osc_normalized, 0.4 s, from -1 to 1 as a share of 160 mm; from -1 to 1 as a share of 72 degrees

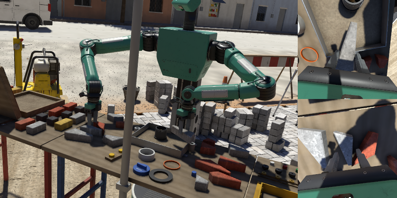R 548 -342 74, 1 0 -100, -100 -7 -1, 50. L 425 171 120, 0 1 -100, -93 38 0, 46. Base. Camera 1891 610 748, -87 -39 -30, -44 89 9

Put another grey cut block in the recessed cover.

[0.000, -0.004, -0.001, 0.000, 0.000, 0.000, 0.09, 0.026, -0.190, -0.100, 0.003, 0.002, -0.021, 0.36, 0.000, 0.000, 0.000]
